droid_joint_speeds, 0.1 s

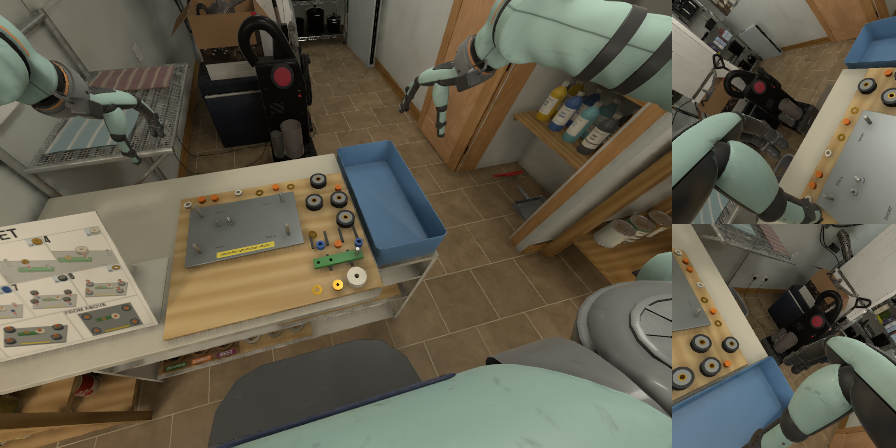R joints 69 87 -53 112 107 -73 46, 479 -291 377, 0 0 -100, 94 34 0, 81, tips 13 -10 103, 18 89 104, 3 90 105. L joints 63 61 -35 105 99 -99 61, 520 207 377, 0 0 -100, -94 34 0, 60, tips 13 -3 105, 18 -75 105, 3 -76 105. Torso joints 355. Base. Head -14 52. Camera 81 -19 656, 57 -15 -81, -24 -97 1

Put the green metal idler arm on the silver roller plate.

[-0.34, -0.07, 0.27, 0.04, -0.17, 0.00, 0.03, 0.00, 0.000, 0.000, 0.000, 0.000, 0.000, 0.000, 0.000, 0.000, 0.000, -0.05, 0.06, -0.14, 0.05, -0.13, 0.23, -0.05, 0.25, 0.000, 0.000, 0.000, 0.000, 0.000, 0.000, 0.000, 0.000, 0.000, -0.019, 0.000, 0.000, 0.00, 0.00, 0.00]
